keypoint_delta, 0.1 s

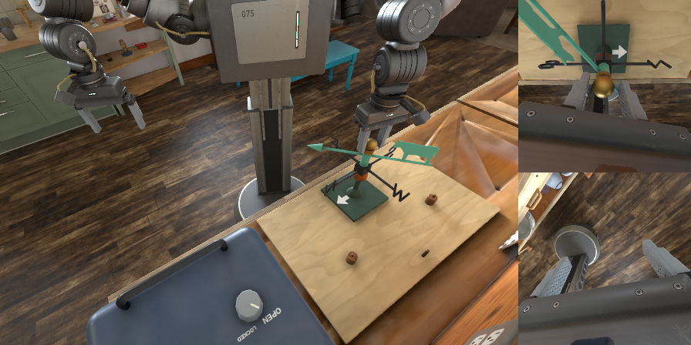R -400 376 536, 0 100 0, -100 0 -5, 110. L 256 448 486, 0 100 0, -95 0 -31, 45. Camera 679, -5 74 67, 100 7 0

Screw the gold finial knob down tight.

R500500500 L501496500500500500499500502
